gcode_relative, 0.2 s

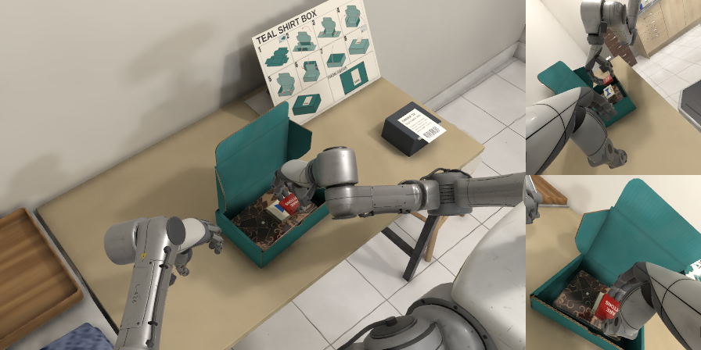R 566 6 122, 0 -1 -100, 100 5 0, 41, tips 13 19 134, 25 75 135, 7 76 136, -11 75 132. L 560 270 138, 1 -10 -99, -10 99 -10, 65, tips 12 -10 134, 25 -92 136, 6 -92 135, -12 -93 131. Base. Camera 12 555 1148, 49 -41 -77, -63 -77 1

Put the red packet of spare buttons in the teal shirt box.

T1 G91 G1 X12.5 Y39.1 Z-7.8 A0.0 B0.0 C0.3 S26.1
T1 M100 (thumb) 0.0 -0.9 -0.1
